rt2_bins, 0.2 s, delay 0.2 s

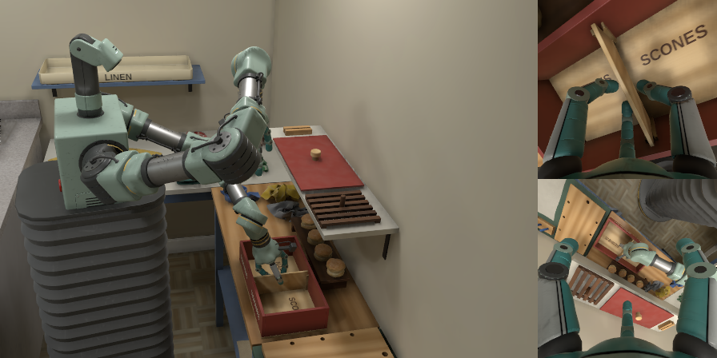R 394 -225 547, 0 0 -100, -1 100 0, 142, tips 0 -80 147, 69 40 147, -69 40 147. L 525 -156 69, 37 -7 -93, -8 -100 5, 31, tips 0 24 146, 20 -12 146, -20 -12 146. Base. Camera 18 -1380 1156, 31 82 -49, 94 -33 4

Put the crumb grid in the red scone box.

0 138 126 128 127 126 153 57 128 132 128 122 125 128 134 125 128 126 129 145 128 128 128 198 128 128 128 129 128 128 128 128 128 128 128 128
